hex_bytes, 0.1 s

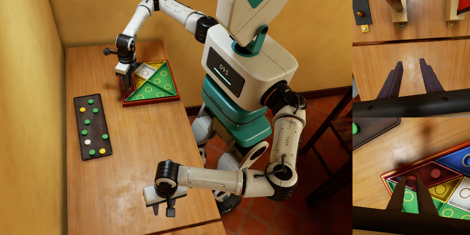R -152 1026 983, 0 100 0, 29 0 96, 24. L 34 977 365, 0 100 0, -95 0 -31, 40. Base. Camera 1096, 6 79 62, 100 -8 0

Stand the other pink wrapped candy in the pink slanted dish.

7FD80B815800800800FFF800800800800800800B09800800800
